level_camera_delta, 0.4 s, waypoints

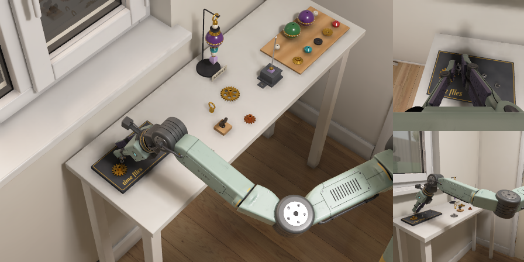R -194 1470 1088, -57 74 35, 53 0 85, 12. Camera 1541, 1 79 62, 100 -1 0

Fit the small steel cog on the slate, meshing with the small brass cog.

R500512499500500500488
